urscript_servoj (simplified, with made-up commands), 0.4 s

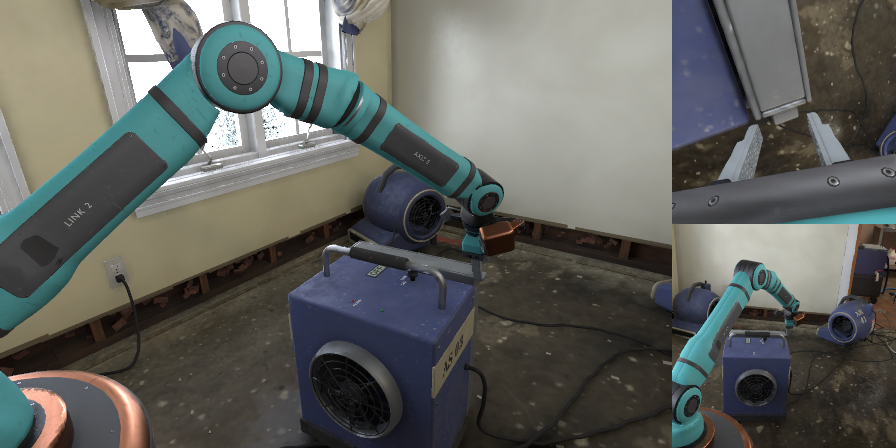R joints 22 49 76 16 39 48, 1022 -350 511, 34 5 -94, 93 15 34, 52. Camera 148 -731 983, 66 66 -35, 69 -72 -6
servoj([0.3874, 0.8490, 1.3199, 0.2807, 0.6866, 0.8316])
rq_move(134)

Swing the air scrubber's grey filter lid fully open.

servoj([0.3810, 0.8968, 1.2958, 0.2868, 0.6616, 0.8284])
